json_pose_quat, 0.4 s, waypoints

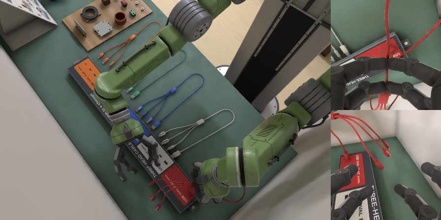R 668 -113 96, 41 81 -42, 89 -46 -1, 88, tips 18 -46 147, 18 58 147, -18 20 150, -18 -27 147. L 607 53 140, 12 -12 -99, 69 72 -1, 0, tips 19 8 131, 18 -5 131, -18 -6 132, -18 7 132. Base. Camera 782 -5 980, -32 -17 -93, -61 79 6
{"right": {"position": [0.668, -0.113, 0.096], "rotation": [0.282, -0.722, -0.437, -0.457], "gripper": 0.088, "thumb": [0.018, -0.046, 0.147], "index": [0.018, 0.058, 0.147], "middle": [-0.018, 0.020, 0.150], "ring": [-0.018, -0.027, 0.147]}, "left": {"position": [0.607, 0.053, 0.140], "rotation": [0.076, 0.371, 0.925, -0.035], "gripper": 0.000, "thumb": [0.019, 0.008, 0.131], "index": [0.018, -0.005, 0.131], "middle": [-0.018, -0.006, 0.132], "ring": [-0.018, 0.007, 0.132]}, "base": [0.000, 0.000, 0.000]}

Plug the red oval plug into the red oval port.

{"right": {"position": [0.667, -0.112, 0.096], "rotation": [0.279, -0.720, -0.439, -0.459], "index": [0.018, 0.057, 0.147], "middle": [-0.018, 0.019, 0.151], "ring": [-0.018, -0.027, 0.148]}, "left": {"position": [0.605, 0.053, 0.140], "rotation": [0.080, 0.371, 0.925, -0.034], "thumb": [0.019, 0.001, 0.126], "index": [0.018, 0.006, 0.124], "middle": [-0.018, 0.006, 0.125], "ring": [-0.018, -0.004, 0.125]}}
